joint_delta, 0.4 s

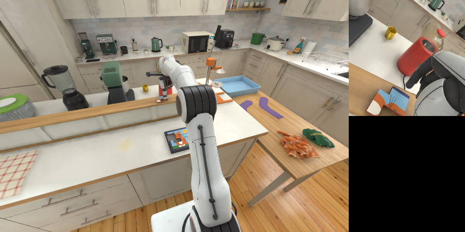R joints 4 35 65 -17 51 -7, 841 -46 227, -1 0 -100, 99 -15 -1, 52, tips 22 16 176, 22 117 178, 9 62 105, -14 57 94, -30 55 85. Torso joints 582. Base. Head -17 41. Camera 24 131 742, 72 -22 -66, -30 -95 0

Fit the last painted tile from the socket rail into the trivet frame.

R499523475502492503499t500500500i500500500m500500500r500500500l500500500 B500500500 E499500
